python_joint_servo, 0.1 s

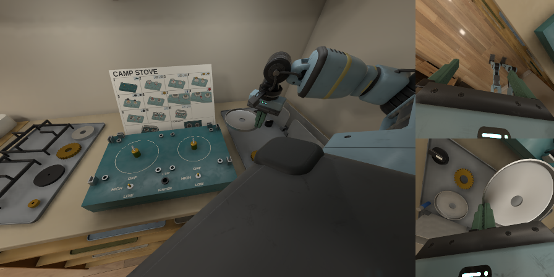R joints 71 96 -45 120 -85 91 -78, 346 -478 121, 0 0 -100, 97 24 0, 2. L joints 132 70 -82 123 -70 108 -124, 370 329 244, 0 0 -100, 0 -100 0, 110. Torso joints 441. Base. Head -41 46. Camera 156 -52 474, 53 -45 -72, -65 -76 0
right.servo_j([1.246, 1.674, -0.790, 2.094, -1.476, 1.591, -1.366])
right.gripper.move(0.002)
left.servo_j([2.300, 1.216, -1.427, 2.138, -1.216, 1.888, -2.156])
left.gripper.move(0.110)
torso.move(0.441)
base.move(0.000, 0.000, 0.000)
head.move(-0.707, 0.801)

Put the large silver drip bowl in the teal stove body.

right.servo_j([1.288, 1.496, -0.700, 2.126, -1.495, 1.761, -1.205])
right.gripper.move(0.000)
left.servo_j([2.299, 1.217, -1.427, 2.137, -1.217, 1.888, -2.157])
